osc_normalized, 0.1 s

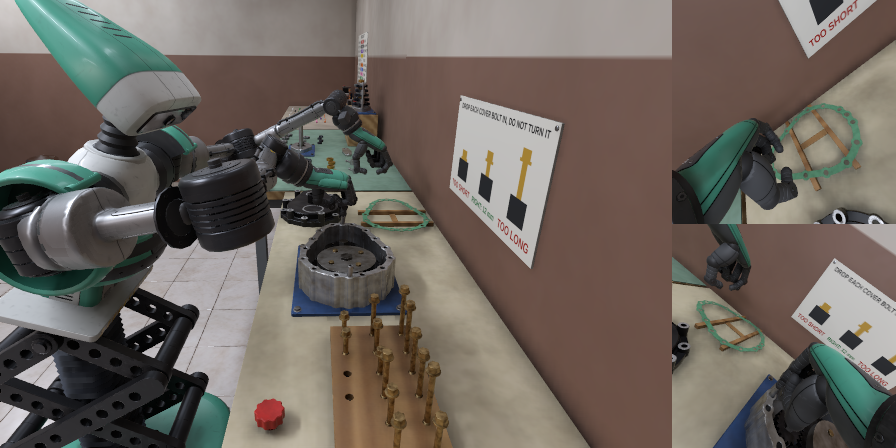R 535 107 102, 30 16 -94, 92 23 33, 0, tips 21 44 80, 17 49 125, 6 43 74, -10 40 66, -22 39 60. L 629 347 120, -1 1 -100, -100 0 1, 12, tips 17 -28 106, 17 -67 107, 6 -44 75, -10 -40 66, -21 -39 60. Base. Camera 485 -762 429, 4 92 -38, 100 -4 1

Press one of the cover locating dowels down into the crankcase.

[-0.003, 0.000, -0.003, 0.000, 0.000, 0.000, 1.00, 0.000, 0.000, 0.000, 0.000, 0.000, 0.000, 0.000, 0.000, 0.000, 0.000, 0.000, 0.000, 0.000, 0.000, 0.000, 0.000, 0.000, 0.000, 0.000, 0.000, 0.000, 0.74, 0.000, 0.000, 0.000, 0.000, 0.000, 0.000, 0.000, 0.000, 0.000, 0.000, 0.000, 0.000, 0.000, 0.000, 0.000, 0.000, 0.000, 0.000]
